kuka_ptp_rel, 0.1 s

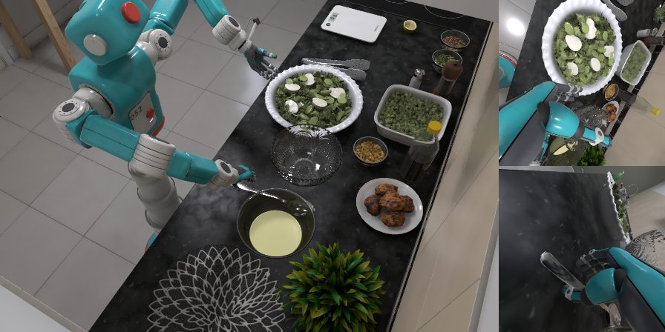R joints 97 4 -146 79 -149 -8 -121, 355 35 934, 14 1 -99, 10 99 3, 31, tips 10 10 82, 14 51 82, 3 51 83, -8 51 80, -19 52 73. L joints 35 113 -40 137 52 -40 -132, 328 301 1160, 99 -7 -7, 5 -25 97, 63, tips 10 8 81, 14 -69 82, 3 -70 83, -8 -70 80, -19 -69 68. Torso joints 475. Camera 719 -502 1936, -31 49 -82, 88 48 -4

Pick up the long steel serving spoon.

R: PTP_REL {A1 -0.36, A2 -0.35, A3 -0.32, A4 -0.90, A5 -0.25, A6 -0.79, A7 -0.10}
R: GRIP(30.9)
L: PTP_REL {A1 0.03, A2 0.02, A3 -0.10, A4 0.01, A5 -0.08, A6 0.06, A7 0.04}
